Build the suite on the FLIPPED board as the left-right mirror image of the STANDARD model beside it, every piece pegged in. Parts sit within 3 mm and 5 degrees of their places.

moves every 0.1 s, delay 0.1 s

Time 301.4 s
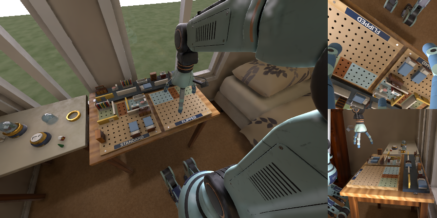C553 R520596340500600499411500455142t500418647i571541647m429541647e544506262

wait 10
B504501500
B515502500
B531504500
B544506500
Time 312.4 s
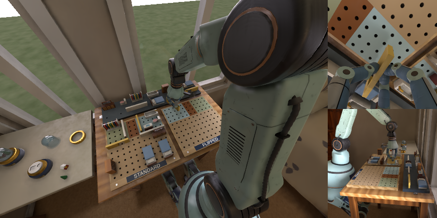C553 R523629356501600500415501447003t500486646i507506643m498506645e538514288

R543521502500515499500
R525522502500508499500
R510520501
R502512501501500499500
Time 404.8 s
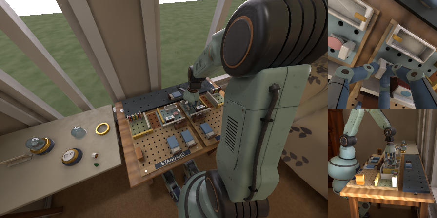C553 R541640360503600501592497539005t500485645i506507643m496507642e541518297

hold
hold
hold
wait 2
R500500500499500501500
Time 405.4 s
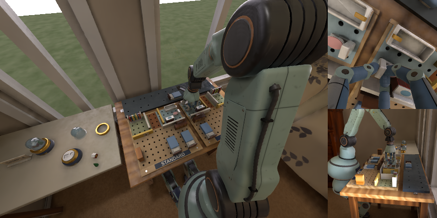C553 R541640360503600500592497539005t500485645i506507644m496507642e541518296

R500499500
R501500501
R501502500
R500504500
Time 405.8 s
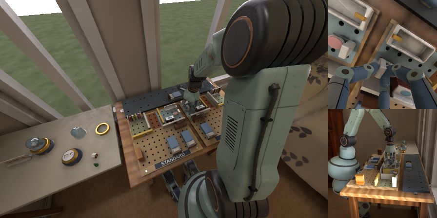C553 R541640360502600499592498539005t500485645i506507644m496507642e541518297

R500506500
R500508500
R500500500
hold
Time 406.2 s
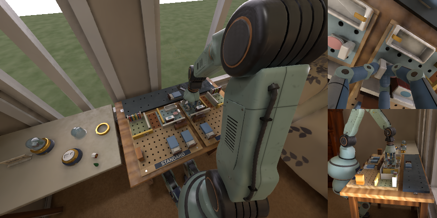C553 R541640360502600500592498539005t500485645i506507644m496507642e541518297

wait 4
R500501500
R500502500
hold
hold
R500503500
R500502500
R501501499
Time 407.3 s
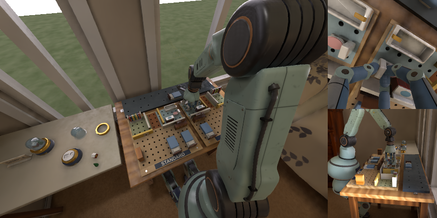C553 R541640360502600500592498539005t500485645i506507644m496507642e541518297

R501501500
R499500500
hold
R499500499
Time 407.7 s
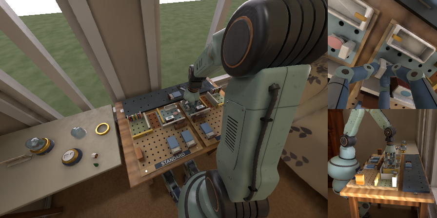C553 R541640360502600499592499539005t500485645i506507644m496507642e541518297

R500502499
R500503500
R500503500
R500503500
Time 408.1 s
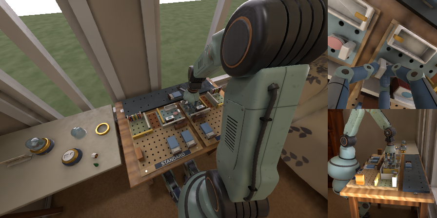C553 R541640360502600499592499539005t500485645i506507644m496507642e541518297

R500503500
R500503500
R500502500
R500502500499500500500
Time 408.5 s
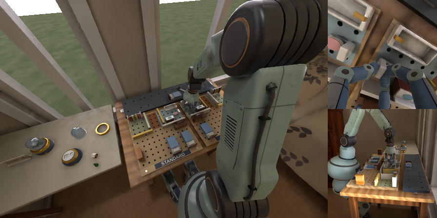C553 R541642360502600499592499539005t500485645i506507644m496507642e541519298

R501503500
R501504500
R500503500
R500504500
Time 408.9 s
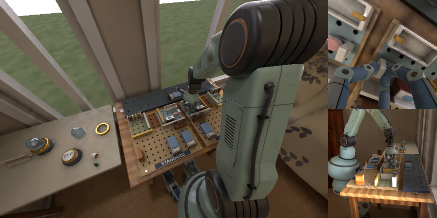C553 R541642360502600499592499539005t500486645i506507644m496507642e541519299

R500505500500500501500
R500504500
R500503500499500501500
hold
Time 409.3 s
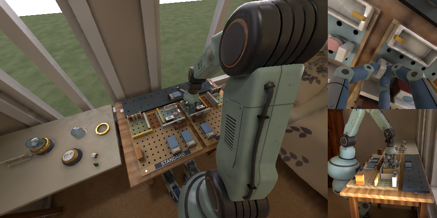C553 R541642360500600499592500539005t500486645i506507644m496507642e541519299

hold
R500500500
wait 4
Rt500524485i476483478m522483480
R500499500t500510496i490493494m509493494
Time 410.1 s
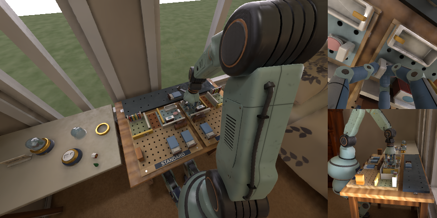C553 R541642360500600498592501539005t500485645i506507644m496507642e541519299

Rt500499500i501500500m499500500
Rt500497500i502501500m498501500
Rt500496500i504502500m496502500
Rt500493500i509504501m490504502
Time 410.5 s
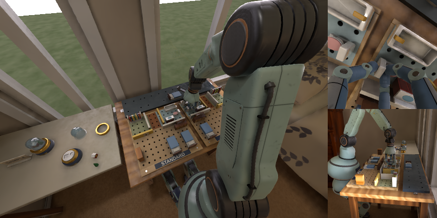C553 R541642360500600498592501539011t500482646i508508644m494508643e541519299

Rt500492501i510503502m488503503
Rt500496501i509503502m489502503
R499495501t500493500i513505501m487504502
R498483502t500483500i522511501m480510501
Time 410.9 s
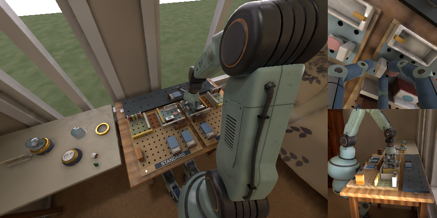C553 R541642360500600498592501539029t500475647i518511646m482511646e541519299

R494473507t500483500i518510501m482510501
R486472517i511506500m488507500
R478478527
R473486533501499500500
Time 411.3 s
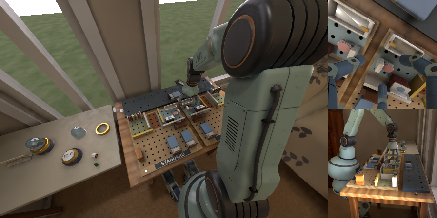C553 R536631365500600498592500539068t500458647i536521647m464521647e541518296

R472493535
R472498535
R472503535
R473509533
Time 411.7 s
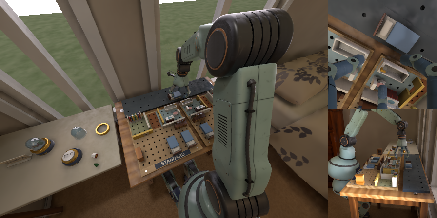C553 R523629382501600498592500540069t500457647i537521647m463522647e536526307

R477515528
R485521518
R493521509
hold
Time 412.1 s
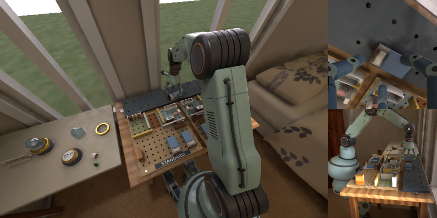C553 R516636390501600498592500540070t500457647i537521647m463522647e533533315

R500503500
R501500499501500500500
hold
R500500500
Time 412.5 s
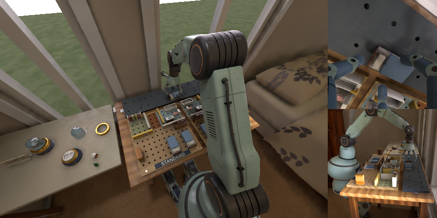C553 R516637390501600499592500540070t500457647i537521647m463522647e532534316

R500503500t500505500i496498500m504497500
R500509500
R500514500t500505500i496498500m504497500
R500516500t500505500i496498500m504498500
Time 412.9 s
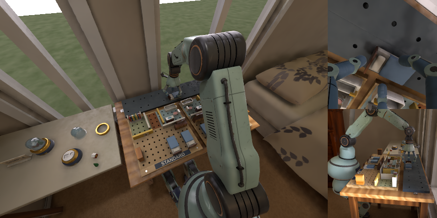C553 R516641390501600499592500540061t500462647i534519647m467519647e532536317

R500515500t500505500i496497500m504498500
R500512499t500505500i496497500m504498500
R500508500t500505500i500501500m500501500
Rt500501500i498500500m502500500
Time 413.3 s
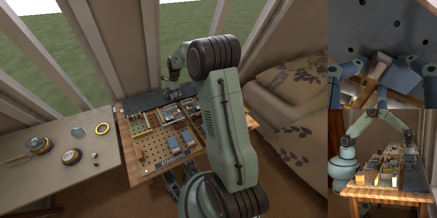C553 R516646390501600499592500540055t500467647i532517647m468518647e531537318

Rt500504498i493497498m507496498
Rt500507497i488493496m513493496
Rt500510497i486492495m515492495
Ri486493496
Ri486494496m514494496
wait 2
R499499499
R498495499
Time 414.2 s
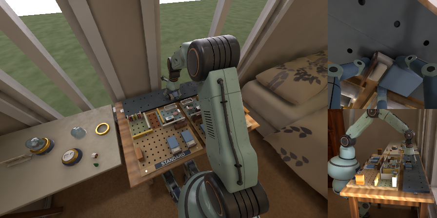C553 R516646390500600499592500540051t500469646i530516646m469517646e531538319

R499484498
R503473496500499500500
R512463488500494500500
R523459479500488500500
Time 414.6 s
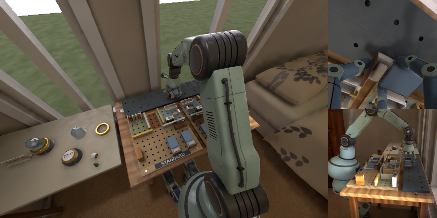C553 R516638389500600500591500541051t500469646i530516646m469517646e532535316

R534465470500482500500
R541476463500477500500
R544485460500473500500i486495496
R546491458499470500500
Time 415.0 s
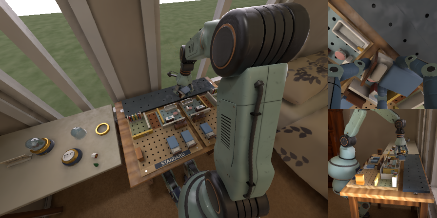C553 R532625375500600501575500566051t500469646i530516646m469517646e538521302

R547496457499468499500
R547499458500467499500
R547501457500466499500t500507498m515495496
R548503457499466499500
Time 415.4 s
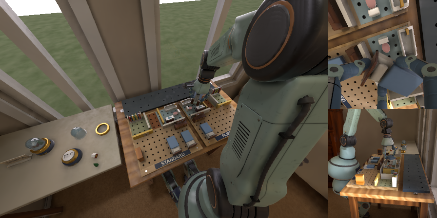C553 R552623357499600501536500593051t500470646i530517646m469517646e544513287

R547506458499467499500
R546509458499469499500
R546513458500471499500
R544518460500474499500i485496496
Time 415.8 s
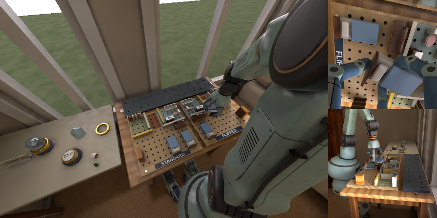C553 R574627337498600501483499599051t500470646i530517646m470518646e546509276

R539526466499479498500
R530532474499484498500
R518530484499490499500
R507523493
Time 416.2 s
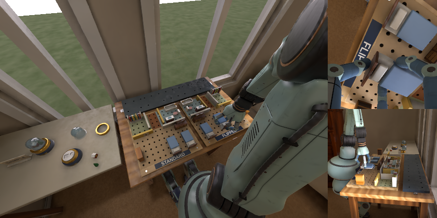C553 R587639325499600500460500592051t500470646i530517646m469518646e552511281

R502513498
hold
hold
hold
R500500500
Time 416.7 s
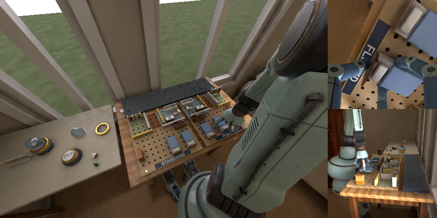C553 R588642325500600500459500591051t500470646i530518646m469518646e553511284

R499501500501501500500
R499503500m516496496
R500504500
R500505500501500500500
R500505500
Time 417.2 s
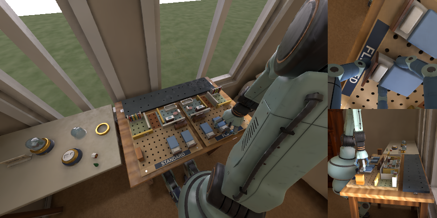C553 R588644325499600500460499592051t500470646i530518646m470518647e554512285

R500500500500500500500
hold
hold
hold
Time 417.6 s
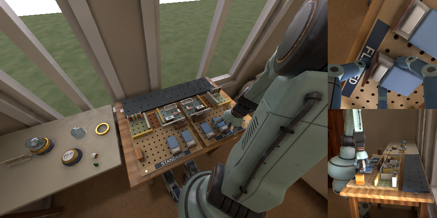C553 R588644325499600501460499592051t500470646i530518646m469518647e554512285

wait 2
R500499500
R500499500501500500500
R500499500501501500500
Rt500505499i485496496m516495495
R500500500
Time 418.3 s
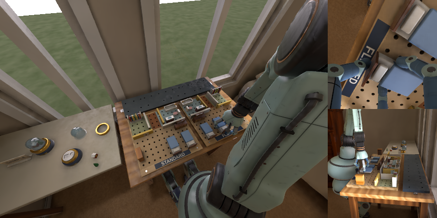C553 R588644325500600501461498592051t500470646i530518646m469518647e554512285

R500502500
R500505500
R500506500t500505498
R500506500
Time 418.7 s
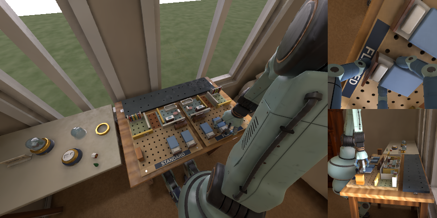C553 R588645325500600502461498592051t500470646i530518646m470518646e554512285

hold
hold
hold
Rt500503499i491498498m509497498
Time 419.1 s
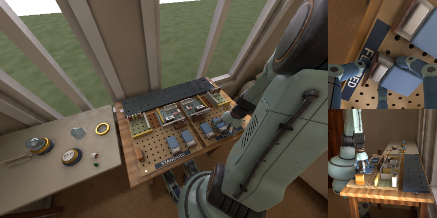C553 R588646325499600502461498592052t500470646i531518647m469518647e555513287

R500499500t500501500i499500500m501500500
Rt500498500i502501500m498501500
Rt500496500i503502500m497502500
Rt500490500i506504500m494504500
R500497500t500490501i506504500m494503500
R500485500i503501500m498501500
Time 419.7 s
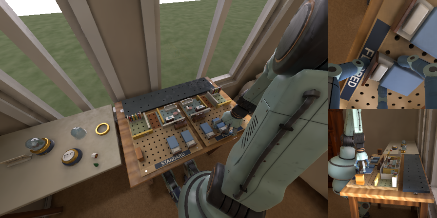C553 R588646325500600502461498592060t500465646i534520647m466520647e555512286

R500471500t500497500
R499455500i499499500
R500444500
R500446499
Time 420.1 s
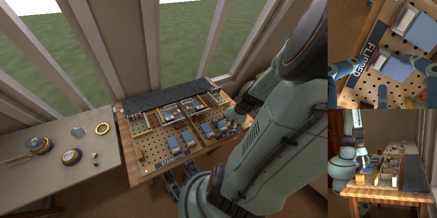C553 R587631325500600502461498592069t500458646i537521647m464521647e547508273

R500456499
R500476500
R500492501
hold
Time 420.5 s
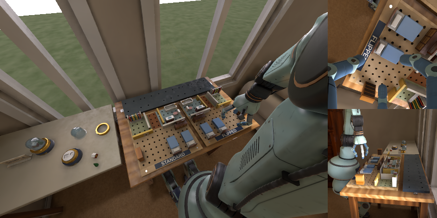C553 R588616324500600502461498592068t500458646i537521647m464521647e542507266

hold
hold
hold
hold
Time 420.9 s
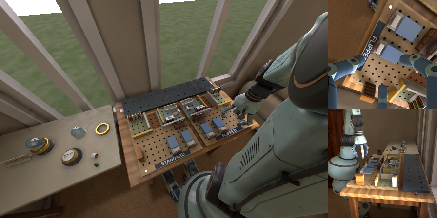C553 R587616325500600502461498592068t500458646i537521647m464521647e542507266

hold
hold
hold
hold
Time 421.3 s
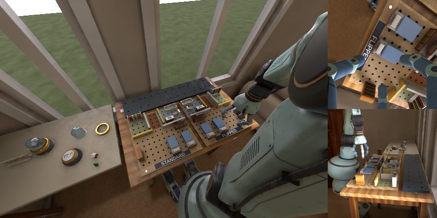C553 R587616325500600502461498592068t500458646i537521647m464521647e542507266

hold
hold
hold
hold
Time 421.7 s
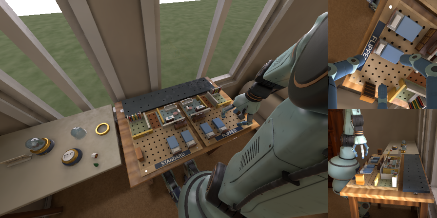C553 R587616325500600502461498592068t500458646i537521647m464521647e542507266

done
